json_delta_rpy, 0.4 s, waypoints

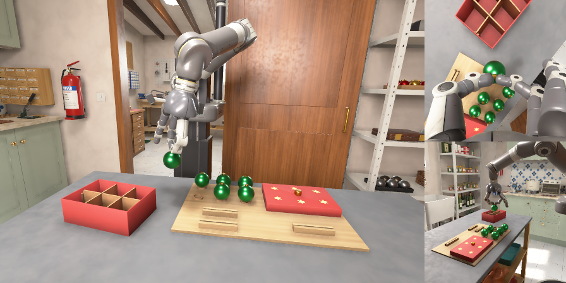R 607 148 183, 6 -21 -98, -83 -56 7, 3, tips 0 -15 158, 30 99 175, 0 11 160, -30 95 176. Camera 1202 390 370, -95 -20 -24, -21 98 3

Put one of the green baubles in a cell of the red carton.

{"arm": {"position": {"x": 54.9, "y": -67.7, "z": -21.7}, "rotation": {"roll": -0.4, "pitch": 0.6, "yaw": -16.6}, "grip": 0.00, "thumb": {"thumb_x": 0.0, "thumb_y": 4.5, "thumb_z": -2.4}, "index": {"index_x": 0.0, "index_y": -2.6, "index_z": 0.8}, "middle": {"middle_x": 0.0, "middle_y": -8.0, "middle_z": -4.0}, "ring": {"ring_x": 0.0, "ring_y": -0.8, "ring_z": 0.4}}}
